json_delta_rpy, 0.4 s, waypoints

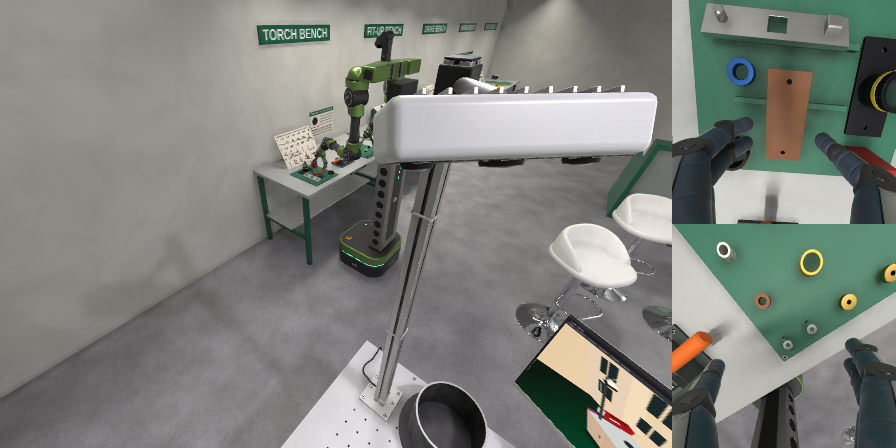R 409 -439 886, 0 0 -100, -50 -87 0, 126, tips 0 -75 146, 12 74 147, -12 74 147. L 494 122 848, 0 10 -100, 100 0 0, 67, tips 0 43 145, 12 -41 146, -12 -41 146. Base. Camera -1017 1737 1866, 51 -62 -59, -77 -64 1

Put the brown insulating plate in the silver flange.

{"right": {"position": {"x": 0.1, "y": -0.2, "z": -0.1}, "rotation": {"roll": 0.0, "pitch": -0.1, "yaw": 0.0}, "index": {"index_x": 0.0, "index_y": -0.1, "index_z": 0.0}, "middle": {"middle_x": 0.0, "middle_y": -0.1, "middle_z": 0.0}}, "left": {"position": {"x": 2.6, "y": 2.5, "z": -42.9}, "rotation": {"roll": -0.5, "pitch": 0.1, "yaw": -0.1}, "grip": 0.54, "thumb": {"thumb_x": 0.0, "thumb_y": 0.1, "thumb_z": -0.2}, "index": {"index_x": 0.0, "index_y": -0.3, "index_z": 0.0}, "middle": {"middle_x": 0.0, "middle_y": -0.4, "middle_z": 0.0}}, "base": {"forward": 0.1, "left": 0.0, "turn_left": 0.0}}
